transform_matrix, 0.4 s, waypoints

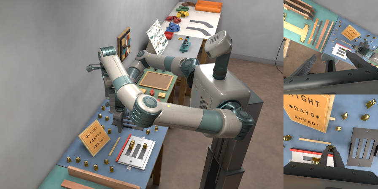R 464 -401 87, 0 0 -100, -54 -84 0, 19. L 570 -103 544, 0 0 -100, 0 -100 0, 128. Base. Camera 729 989 1359, -23 -79 -57, -96 26 3
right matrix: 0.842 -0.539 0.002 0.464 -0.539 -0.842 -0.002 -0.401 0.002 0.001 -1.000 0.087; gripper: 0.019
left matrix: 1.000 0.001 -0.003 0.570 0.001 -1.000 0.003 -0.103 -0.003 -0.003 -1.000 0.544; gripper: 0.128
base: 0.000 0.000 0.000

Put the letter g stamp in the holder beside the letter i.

right matrix: 0.255 -0.967 -0.002 0.450 -0.967 -0.255 0.003 -0.332 -0.003 0.001 -1.000 0.088; gripper: 0.000
left matrix: 1.000 0.000 -0.001 0.569 0.000 -1.000 0.002 -0.103 -0.001 -0.002 -1.000 0.544
